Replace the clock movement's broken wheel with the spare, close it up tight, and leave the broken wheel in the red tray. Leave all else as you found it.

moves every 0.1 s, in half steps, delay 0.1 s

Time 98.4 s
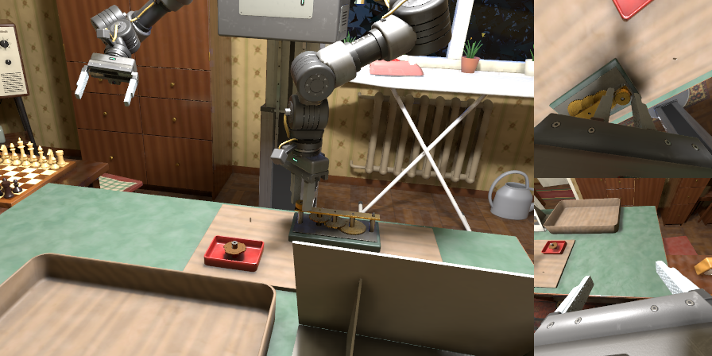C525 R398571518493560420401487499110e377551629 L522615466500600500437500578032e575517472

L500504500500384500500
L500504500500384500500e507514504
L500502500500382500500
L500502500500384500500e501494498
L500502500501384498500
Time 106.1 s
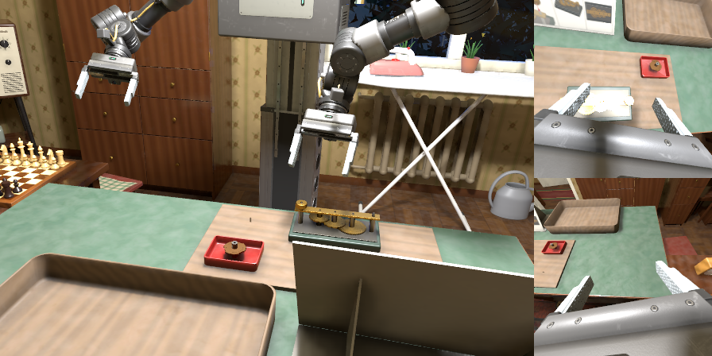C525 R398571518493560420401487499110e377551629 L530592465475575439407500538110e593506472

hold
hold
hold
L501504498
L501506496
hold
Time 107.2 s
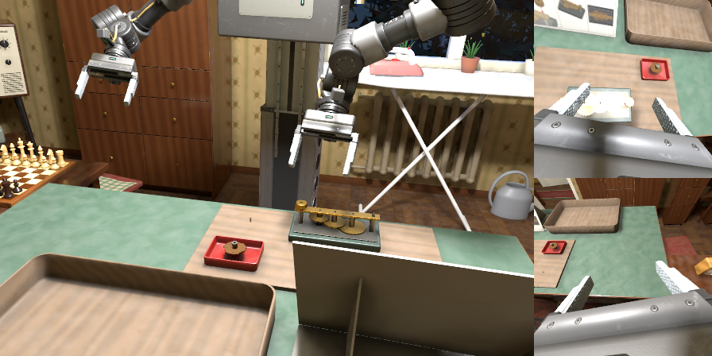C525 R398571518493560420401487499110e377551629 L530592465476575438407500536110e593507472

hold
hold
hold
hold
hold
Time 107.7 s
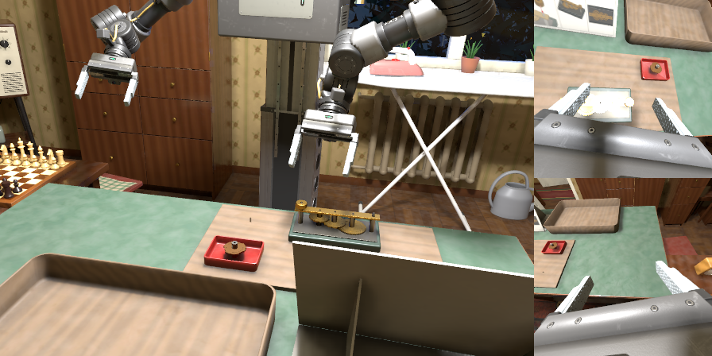C525 R398571518493560420401487499110e377551629 L530592465476575438407500536110e593507472

done
